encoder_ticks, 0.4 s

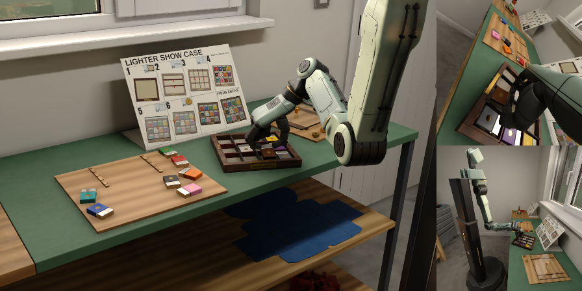R joints 76 5 104 37 -99 -85, 298 -381 41, 3 -15 -99, 97 25 -1, 18, tips 23 30 129, 23 81 131, 8 54 76, -14 51 68. Torso joints 684. Base. Camera 339 965 629, 7 -91 -40, -100 -8 1
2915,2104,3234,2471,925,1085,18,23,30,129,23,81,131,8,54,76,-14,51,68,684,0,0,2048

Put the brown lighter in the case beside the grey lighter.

2913,2097,3212,2463,951,1071,3,24,44,123,25,67,125,8,54,76,-14,52,68,684,0,0,2048
